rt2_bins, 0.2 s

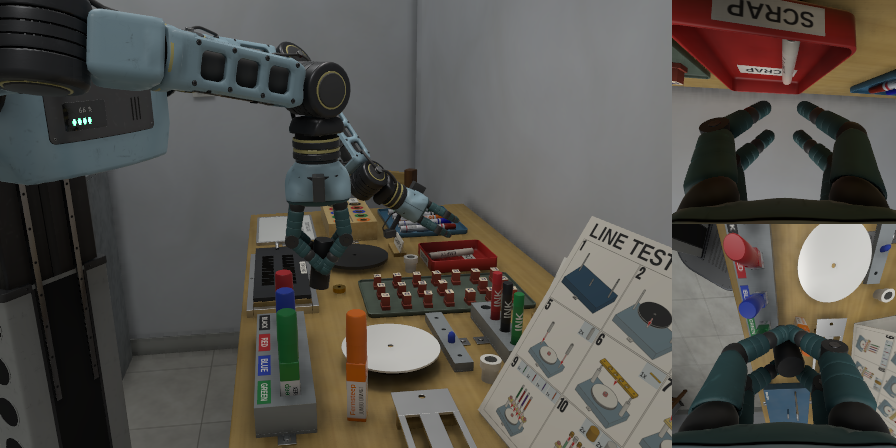R 481 13 214, 0 0 -100, 84 54 0, 0, tips 19 0 127, 19 6 132, -19 5 132, -19 -1 127. L 446 631 88, 60 60 -53, -71 71 0, 26, tips 19 21 130, 19 -21 131, -19 -19 130, -19 19 130. Base. Camera 865 -627 487, -47 84 -29, 88 48 -2

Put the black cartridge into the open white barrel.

0 128 128 128 128 128 128 255 128 128 128 128 128 128 128 128 128 128 128 128 126 123 146 128 128 128 196 128 128 128 128 128 128 128 128 128 128 128 128 128 128 128
